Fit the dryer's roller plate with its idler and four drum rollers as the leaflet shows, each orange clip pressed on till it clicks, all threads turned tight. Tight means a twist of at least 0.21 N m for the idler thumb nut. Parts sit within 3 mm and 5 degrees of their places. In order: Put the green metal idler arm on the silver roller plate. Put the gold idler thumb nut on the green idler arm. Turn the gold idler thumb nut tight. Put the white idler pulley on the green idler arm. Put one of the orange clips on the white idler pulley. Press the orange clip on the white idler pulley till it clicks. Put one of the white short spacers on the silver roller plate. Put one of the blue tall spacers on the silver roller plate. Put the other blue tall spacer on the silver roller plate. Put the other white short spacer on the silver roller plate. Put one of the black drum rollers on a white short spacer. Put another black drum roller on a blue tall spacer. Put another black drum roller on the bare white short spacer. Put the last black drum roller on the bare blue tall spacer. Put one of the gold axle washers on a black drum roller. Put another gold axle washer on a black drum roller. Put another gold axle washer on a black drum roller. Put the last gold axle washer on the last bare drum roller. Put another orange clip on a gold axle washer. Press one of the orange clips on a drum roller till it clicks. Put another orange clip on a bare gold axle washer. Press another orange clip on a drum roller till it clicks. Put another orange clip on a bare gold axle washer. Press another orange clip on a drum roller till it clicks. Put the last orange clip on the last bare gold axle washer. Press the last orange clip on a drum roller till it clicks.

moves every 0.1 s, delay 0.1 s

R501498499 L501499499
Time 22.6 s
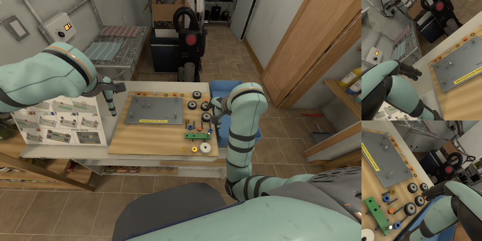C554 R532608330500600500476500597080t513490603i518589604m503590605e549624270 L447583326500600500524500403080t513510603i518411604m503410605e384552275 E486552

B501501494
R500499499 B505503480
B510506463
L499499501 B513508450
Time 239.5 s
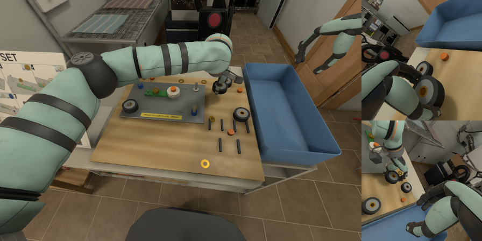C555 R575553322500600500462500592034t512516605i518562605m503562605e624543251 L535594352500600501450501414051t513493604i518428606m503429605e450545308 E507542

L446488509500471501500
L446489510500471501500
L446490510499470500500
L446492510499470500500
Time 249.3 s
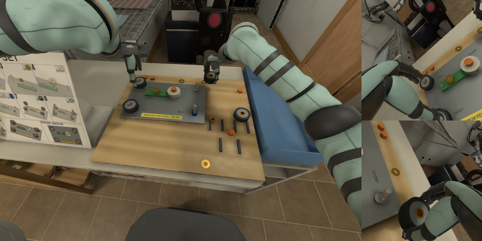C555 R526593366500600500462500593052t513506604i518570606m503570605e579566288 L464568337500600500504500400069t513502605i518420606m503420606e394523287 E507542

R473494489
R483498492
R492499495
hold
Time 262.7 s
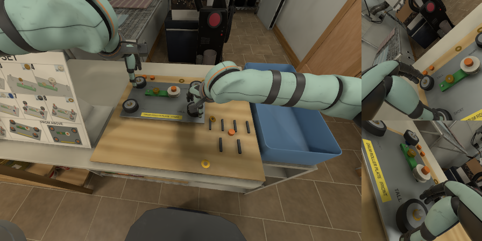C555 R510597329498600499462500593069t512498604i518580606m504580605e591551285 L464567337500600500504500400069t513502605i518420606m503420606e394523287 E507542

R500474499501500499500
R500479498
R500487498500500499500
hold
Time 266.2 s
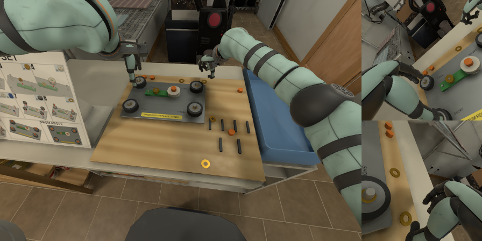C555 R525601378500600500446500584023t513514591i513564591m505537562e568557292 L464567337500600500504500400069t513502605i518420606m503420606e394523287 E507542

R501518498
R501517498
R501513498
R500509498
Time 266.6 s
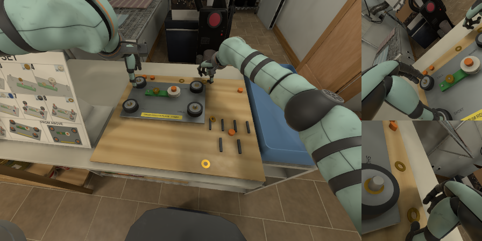C555 R525608379500600500446500584023t513514591i513564591m505537562e566560291 L464567337500600500504500400069t513502605i518420606m503420606e394523287 E507542

R500505497
hold
Rt501500500
hold
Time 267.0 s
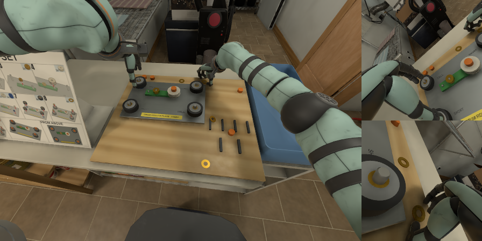C555 R525611379500600500446500584023t513514590i513564591m505537562e565562291 L464567337500600500504500400069t513502605i518420606m503420606e394523287 E507542

hold
Rt501505500i500495501
hold
Rt501504500
R501500497i501495500
Rt500501500i501495500
Rt500502500i501495500
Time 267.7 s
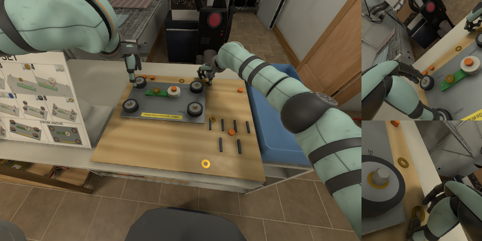C555 R525611379500600500446499584018t514519591i514562592m505537562e565562291 L464567337500600500504500400069t513502605i518420606m503420606e394523287 E507542

Rt500502500i500495500
Rt500503500i500495500
Ri500495500
Rt501503500i501495500
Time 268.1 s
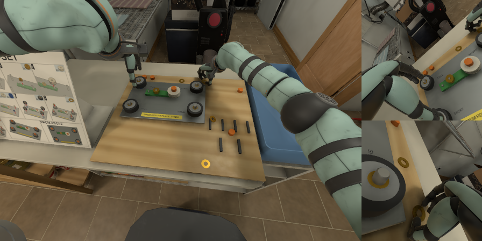C555 R525611379500600500446499584013t514521591i514557591m505537562e565562291 L464567337500600500504500400069t513502605i518420606m503420606e394523287 E507542

Rt501503500i501495500
Rt500500499i500498499
Rt500502498i500496498m500500498
Rm500500497
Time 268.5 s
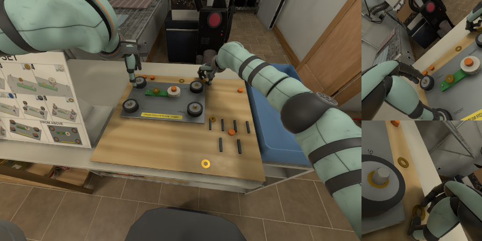C555 R525611379500600500446499584011t514522591i515556592m505537562e565562291 L464567337500600500504500400069t513502605i518420606m503420606e394523287 E507542

Rt500504499
Rm500500497
hold
Ri501495499m500500497
hold
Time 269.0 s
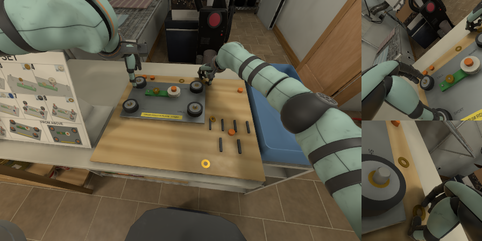C555 R525611379500600500446500584011t514522590i514556591m505537558e565562292 L464567337500600500504500400069t513502605i518420606m503420606e394523287 E507542

R501498497
R501495497m500501498
R501492498500501500500
R500490498
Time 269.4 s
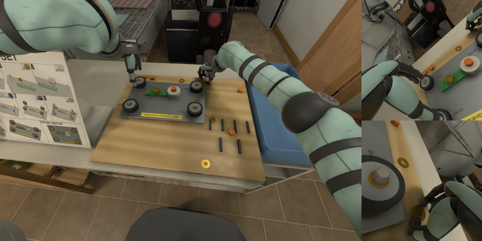C555 R525610379500600500447500584011t514522591i515555592m505537555e566562291 L464567337500600500504500400069t513502605i518420606m503420606e394523287 E507542

R499487495500501500500
R498482493
R494477488500504500500e512488500
R488474478500509500500e519483499
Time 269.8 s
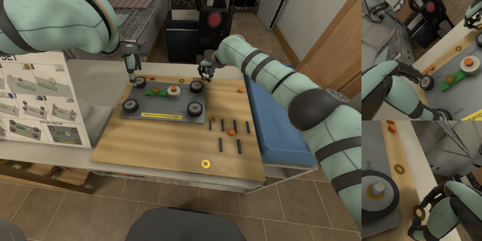C555 R524604377500600500448500586012t514522591i515555592m505538554e568559291 L464567337500600500504500400069t513502605i518420606m503420606e394523287 E507542

R485474471500513500500
R483476469500514500500
R484483472499514501500
R488490480499515501500
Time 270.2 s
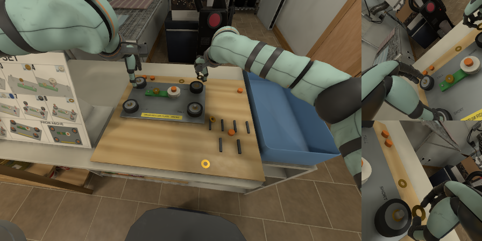C555 R517595366500600501466499594012t514522591i515555592m505538554e577552291 L464568337500600500504500400069t513502605i518420606m503420606e394523287 E507542

R493495488499512500500
R497497494
hold
hold
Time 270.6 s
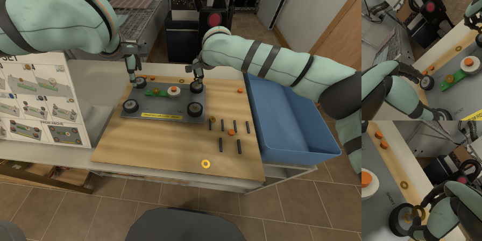C555 R514593362500600500479500598012t514522591i515555592m505538554e577549291 L464568337500600500504500400069t513502605i518420606m503420606e394523287 E507542

hold
R501506498
R501513499
R501511499
R501505499
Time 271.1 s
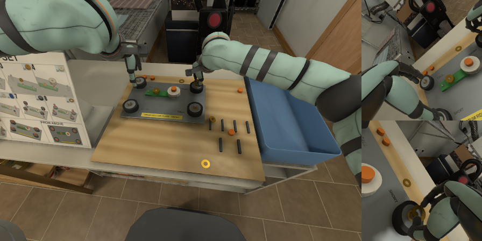C555 R514597362500600500479500598012t514522591i515555592m505538554e577550291 L464568337500600500504500400069t513502605i518420606m503420606e394523287 E507542

R501503498
R501503498
hold
R500499499
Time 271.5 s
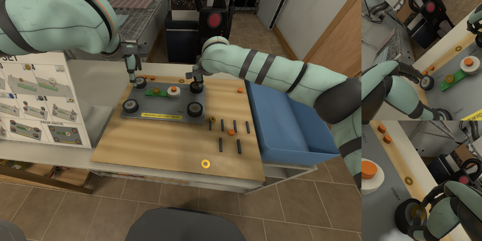C555 R514599362500600500479500598012t514522591i515555592m505538554e577552291 L464568337500600500504500400069t513502605i518420606m503420606e394523287 E507542

hold
hold
R501501498
R501503498
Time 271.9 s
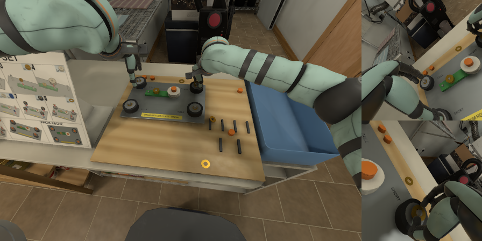C555 R514599362500600500479500598012t514522591i515555592m505538554e577552291 L464568337500600500504500400069t513502605i518420606m503420606e394523287 E507542

R501504499
R500503499
hold
hold
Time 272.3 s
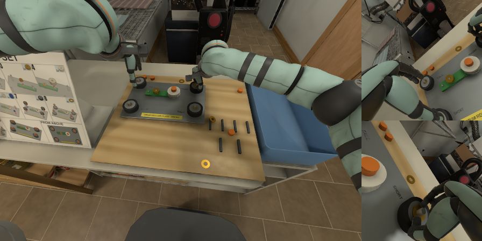C555 R514601362500600500479500598012t514522591i515555592m505538554e577553291 L464568337500600500504500400069t513502605i518420606m503420606e394523287 E507542

hold
Lt500501500i500498500m500505499
Lt500504500i498495500m500520493
Lt500507499i496493499m501538476
Lt500507498i496493498m502537464
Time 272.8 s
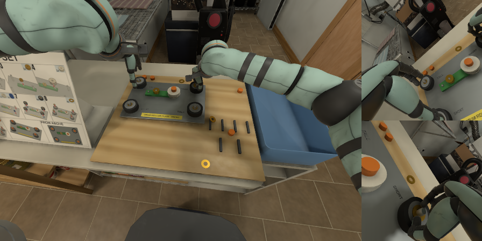C555 R514601362500600500479500598012t514522591i515555592m505538554e577553291 L464568338500600500504500400067t513504605i517416606m503433602e394523287 E507542

Li497496498m502523466
Lt500503499
hold
Lm500500496
